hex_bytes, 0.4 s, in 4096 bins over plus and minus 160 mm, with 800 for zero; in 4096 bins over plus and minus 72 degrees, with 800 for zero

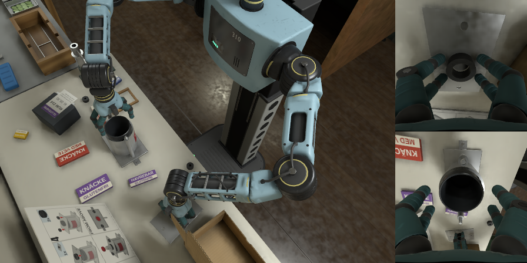R -251 819 522, 0 100 -1, 77 1 64, 93, tips 19 -55 131, 19 55 131, -19 54 131, -19 -55 131. L -37 967 250, -4 99 -10, 77 -3 -64, 47, tips 19 31 131, 19 -32 131, -19 -31 131, -19 31 131. Base. Camera 1839, 3 86 51, 100 -3 0

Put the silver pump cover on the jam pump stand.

C5C8037697F47FC4412AF800800800800800800800800800800800800800800800800800800958800800800800800800800800800800800800800800800
